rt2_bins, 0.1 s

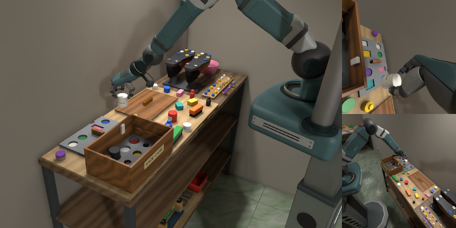R 662 245 189, 29 -22 -93, 68 74 3, 22, tips 15 20 124, 15 70 126, 7 44 65. Base. Camera -247 961 774, 58 -65 -50, -73 -69 4

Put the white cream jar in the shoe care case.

0 111 141 126 128 128 137 235 128 128 128 128 128 128 128 128 128 128 128 128
